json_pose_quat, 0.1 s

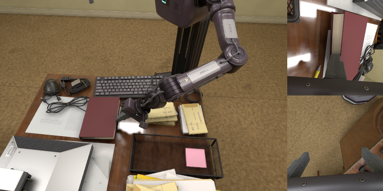R 443 -319 310, 0 0 -100, 0 100 0, 110. L 676 247 44, 52 -52 -68, 48 -47 74, 0. Camera 932 691 790, -43 -48 -76, -75 66 1
{"right": {"position": [0.443, -0.319, 0.310], "rotation": [0.001, 0.000, -1.000, 0.000], "gripper": 0.110}, "left": {"position": [0.676, 0.247, 0.044], "rotation": [0.371, 0.845, 0.354, 0.153], "gripper": 0.000}}

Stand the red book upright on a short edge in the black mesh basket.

{"left": {"position": [0.677, 0.247, 0.047], "rotation": [0.374, 0.844, 0.352, 0.157], "gripper": 0.022}}
